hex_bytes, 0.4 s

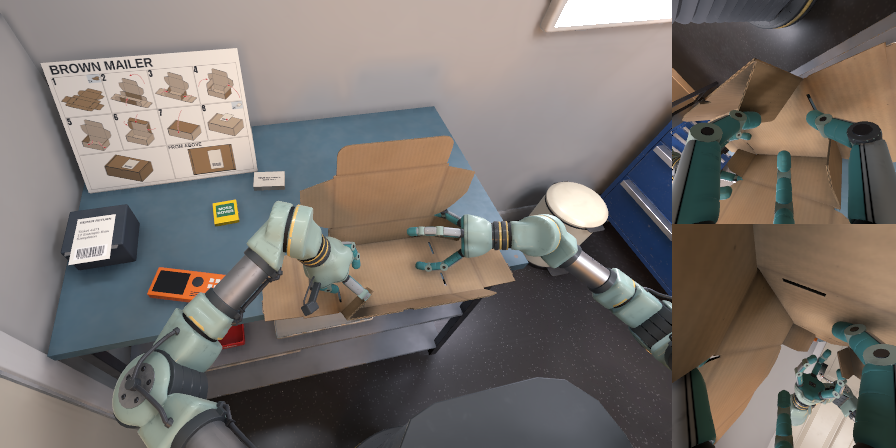R 214 678 463, -92 35 18, -22 -5 -97, 119, tips 0 -68 147, 58 33 147, -59 34 147. L 58 681 351, 46 88 9, -87 47 -17, 59, tips 0 37 147, 31 -20 146, -33 -19 147. Base. Camera 1544, 4 81 59, 100 -4 0

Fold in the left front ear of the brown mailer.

80080080080080080000C80080080080880C7FD8008008007C8723609800800800935800800800800800800800800800800800800
